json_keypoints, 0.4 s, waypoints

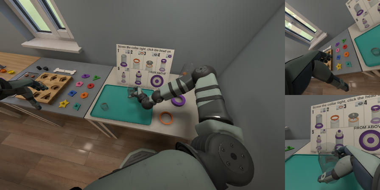R 544 -96 61, 54 62 -57, 75 -66 0, 74, tips 13 -4 104, 18 82 105, 4 82 105, -10 82 102. L 462 280 299, 0 -1 -100, -100 0 0, 81, tips 13 10 103, 18 -89 104, 3 -89 105, -11 -90 102. Base. Head -20 54. Camera 123 -24 612, 55 -20 -81, -34 -94 0
{"right": {"points": [478.6, -170.0, 129.6, 508.9, -64.9, 61.5, 579.0, -126.8, 61.4], "thumb": [12.8, -3.9, 104.4], "index": [17.9, 82.0, 105.2], "middle": [3.6, 82.4, 105.4], "ring": [-10.2, 82.0, 102.4]}, "left": {"points": [462.2, 280.3, 419.2, 412.1, 279.5, 299.1, 512.7, 279.5, 299.3], "thumb": [12.6, 10.3, 103.3], "index": [17.7, -89.0, 104.3], "middle": [3.4, -89.5, 105.3], "ring": [-10.5, -90.1, 102.1]}, "base": [0.0, 0.0, 0.000], "head": [-0.350, 0.943]}

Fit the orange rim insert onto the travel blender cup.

{"right": {"points": [477.7, -171.7, 129.6, 507.7, -66.4, 61.6, 578.3, -128.7, 61.5], "thumb": [12.6, -4.5, 104.4], "index": [17.9, 81.4, 105.1], "middle": [3.7, 82.9, 105.3], "ring": [-10.1, 81.8, 102.3]}, "left": {"points": [462.6, 279.7, 419.1, 412.2, 279.6, 299.1, 512.8, 279.6, 299.1]}, "base": [-0.2, -0.2, 0.000]}
